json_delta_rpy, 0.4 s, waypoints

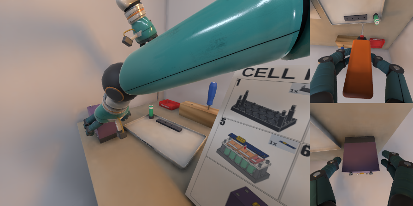R 366 368 67, 20 68 -71, -96 29 0, 98, tips 0 -58 146, 12 56 147, -12 56 147. L 550 275 270, 50 -18 -85, 30 95 -3, 35, tips 0 25 144, 12 -27 147, -12 -27 146. Base. Head 33 20. Camera 186 51 264, 79 51 -34, 54 -84 0

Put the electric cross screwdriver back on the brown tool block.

{"right": {"position": {"x": -8.7, "y": -69.3, "z": 30.6}, "rotation": {"roll": 0.0, "pitch": 0.1, "yaw": 0.0}, "thumb": {"thumb_x": 0.0, "thumb_y": -0.2, "thumb_z": -0.1}, "index": {"index_x": 0.0, "index_y": 0.9, "index_z": -0.2}, "middle": {"middle_x": 0.0, "middle_y": 0.8, "middle_z": -0.1}}, "left": {"position": {"x": 122.6, "y": -75.7, "z": 3.2}, "rotation": {"roll": 0.0, "pitch": 0.2, "yaw": -0.1}, "grip": 0.16, "thumb": {"thumb_x": 0.0, "thumb_y": -29.5, "thumb_z": -13.2}, "index": {"index_x": 0.0, "index_y": 25.5, "index_z": -8.4}, "middle": {"middle_x": 0.0, "middle_y": 25.9, "middle_z": -8.9}}, "base": {"forward": -0.1, "left": 0.2, "turn_left": 0.0}, "head": {"pan": -0.1, "tilt": 0.0}}
